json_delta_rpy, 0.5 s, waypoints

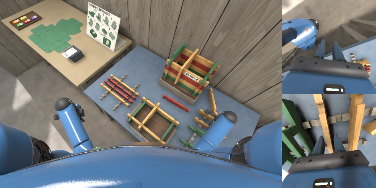R 304 -470 40, 0 0 -100, 77 -63 0, 33. L 346 384 117, 0 0 -100, 97 23 0, 28. Base. Head 0 62. Camera 95 0 927, 47 0 -88, 0 -100 0

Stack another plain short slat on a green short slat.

{"right": {"position": {"x": -0.3, "y": 0.1, "z": 0.2}, "rotation": {"roll": 0.4, "pitch": -0.1, "yaw": 0.5}, "grip": 0.00}, "left": {"position": {"x": 0.6, "y": 0.9, "z": -0.4}}, "base": {"forward": 0.0, "left": -0.2, "turn_left": 0.0}}
